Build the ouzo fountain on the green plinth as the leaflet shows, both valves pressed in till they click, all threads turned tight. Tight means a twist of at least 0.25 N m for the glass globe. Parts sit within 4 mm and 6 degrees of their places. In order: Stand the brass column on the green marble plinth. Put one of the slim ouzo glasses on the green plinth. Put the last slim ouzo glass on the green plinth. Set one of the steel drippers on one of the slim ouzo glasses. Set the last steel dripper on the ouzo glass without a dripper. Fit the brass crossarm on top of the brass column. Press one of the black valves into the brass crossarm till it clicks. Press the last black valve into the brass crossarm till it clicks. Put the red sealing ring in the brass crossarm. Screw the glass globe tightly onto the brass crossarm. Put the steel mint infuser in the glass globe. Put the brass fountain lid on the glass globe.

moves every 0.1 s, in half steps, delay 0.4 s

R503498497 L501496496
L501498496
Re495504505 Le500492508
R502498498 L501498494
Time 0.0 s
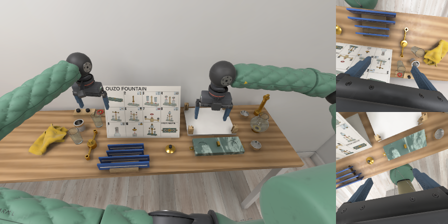C544 R553632377500600500600500493110e678595379 L423637397500600500400500508110e377594280

Re495496505 Le500484508
Re495492505 Le498480508
Re496488507 L501496494e498476508
R503500497e496490507 Le498478508
Re494490507 Le499476506
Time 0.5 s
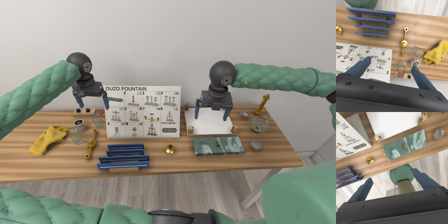C544 R553632377500600500600500493110e678595380 L423637397500600500400500508110e377594280

Re495486505 L499498494e499472506
Re495488505 Le499474506
Re495490505 Le498478508
Re494490507 Le498482510
Re495488505 L501494494e498484510
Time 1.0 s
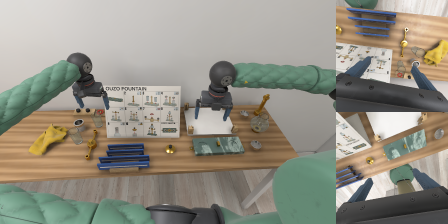C544 R553632377500600500600500493110e679591380 L423637397500600500400500508110e376589280

Re495490505 Le498490510
R500496498e493494505 Le498500510
Re493496505 Le498508510
Re493500503 Le496516509
hold
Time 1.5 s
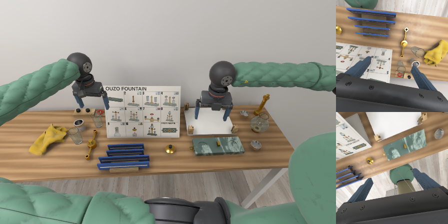C544 R554632377500600500600500493110e679586381 L423637397500600500400500508110e376580280

hold
hold
hold
hold
B501498500
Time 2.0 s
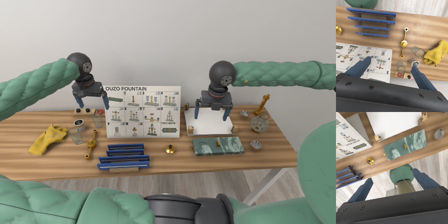C544 R553632377500600500600500493110e679584381 L423637397500600500400500507110e376576280

B504491500
B509480500
L507494495 B514468501
B518457501
B521448501
B524442500
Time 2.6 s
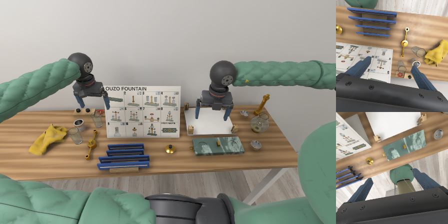C544 R555632378501600500600499493110e681584381 L425637398501600500400501507110e377576280

L499496496 B526439500
B526439500
B525442501
B522447501
B518456500
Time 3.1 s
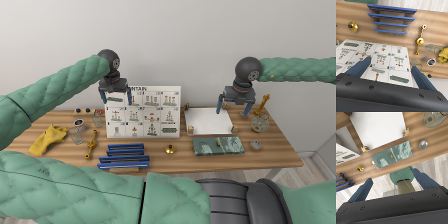C544 R582632387500600500600500493110e705584389 L452637406500600500400500507110e400577288

B514466499
B510478499
L496498491
L496498491
hold
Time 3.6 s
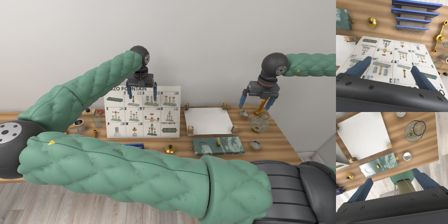C544 R609632396500600500600500493110e732584400 L479637416500600500400500507110e429576297

hold
R511498498
hold
hold
hold
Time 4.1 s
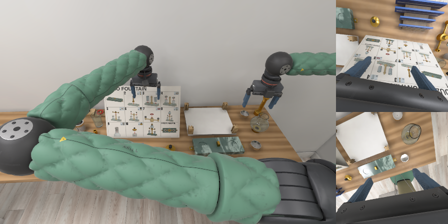C544 R611632397501600500600499493110e737584402 L481637417501600500400501507110e435574299

hold
hold
hold
R509494504500502500460 L494494492500502500468
R517494514500504500460 L483494492502504500500
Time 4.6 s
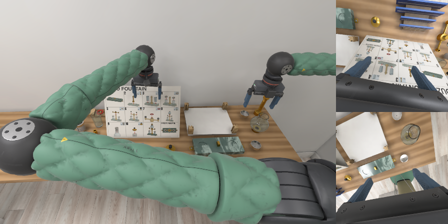C544 R613632398500600500600500493110e738584402 L483637417500600500400500507110e435575299

R529506527500508500460 L467502490504506501500
R538522539500510500460 L450516485504508501500
R551536557500516500474 L430530482504514499500
R560542571502522500500 L417538479506518499500
R568542579502526500500 L410542480506520499500
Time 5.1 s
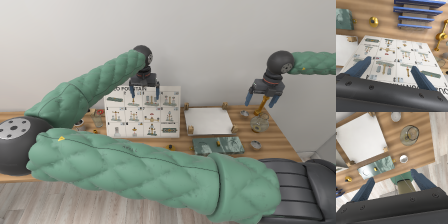C544 R614632400500600500600500491089e740584401 L480637416500600501400500509110e435572298

R572538582502528500500 L406544479508524500500
R572530582500530500500e544518477 L404540478509526498500
R573524584500530500500 L403536478509526498500e499502485
R575518585502526500500 L403534478509526498500e496508489
R575516587502524500500 L401532477509526498500e495512495
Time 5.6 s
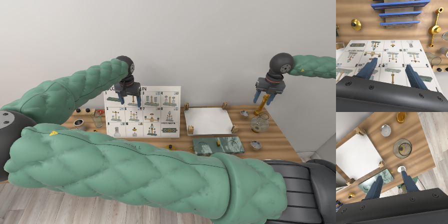C544 R631643419500600500596500471052e754592395 L457648412502600506403501526078e438558287

R575520585500522500500 L404532478509526498500
R573518586500518500500 L401528477509528498500
R564518572 L404524480507528495500
R554520560 L401524477507526495500
R538518541502500498500 L401524477507524495500
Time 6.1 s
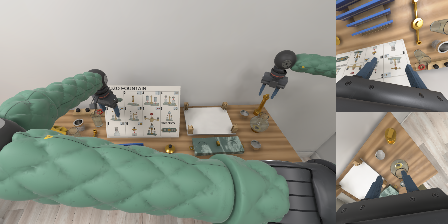C544 R647648440500600500587500451052e763594390 L434657407507599512411501546078e439557282

R523514524 L403524476507524497500
R512506509 L405526476505522497500
R506502501 L409524477505518497500
L419522479505514497500
L434520483502512498500
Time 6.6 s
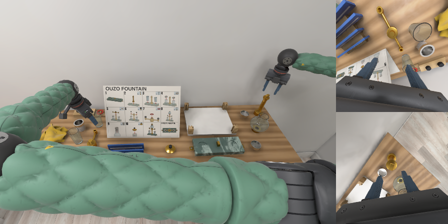C544 R661654456500600500584500446052e767597387 L407665402515598516424501565078e437563280

L454516487
L473514492
L487506495
hold
hold
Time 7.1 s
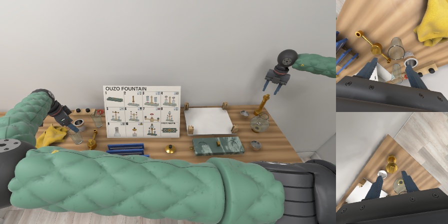C544 R662655457500600500584500446052e768598386 L386672398520596517434501576078e435573284

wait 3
R503494497 L503492497
hold
L505492497
hold
hold
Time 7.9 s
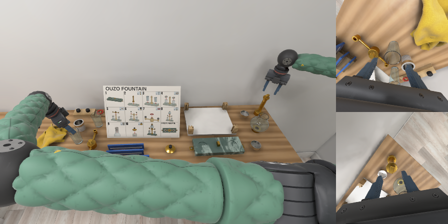C544 R662655457500600500584500446052e768597386 L383674397520597517434500575078e434575285

R502496498500510500500
R504496499500520500500
R504498501500528500500
R504500501500532500500
R504504501500534500500
